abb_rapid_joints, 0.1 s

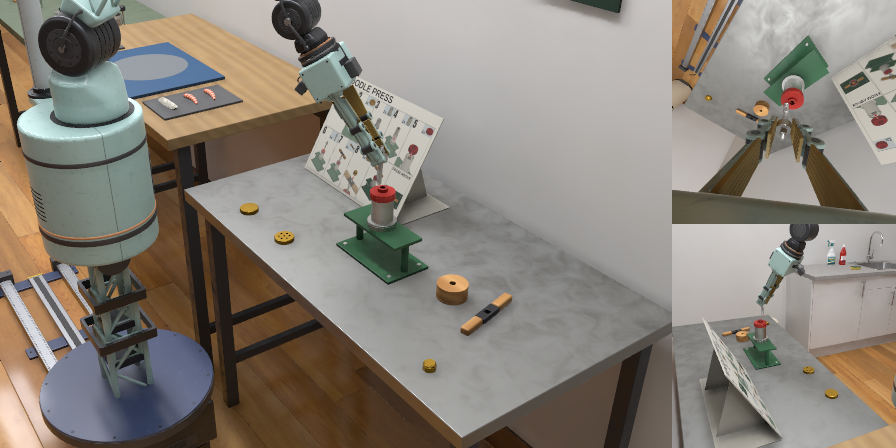R joints 50 31 136 3 -18 -3, 481 -537 283, 33 -41 -85, 76 65 -2, 28. Torso joints 233. Camera -496 -1828 1030, 48 72 -50, 83 -56 -1
MoveAbsJ [49.6,30.6,135.7,3.0,-17.9,-3.2], vmax, fine, tool0;
g_MoveTo 28.4;
Set_torso [232.6];

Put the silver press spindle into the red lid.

MoveAbsJ [49.0,31.4,138.1,-0.2,-24.5,0.0], vmax, fine, tool0;
g_MoveTo 8.6;
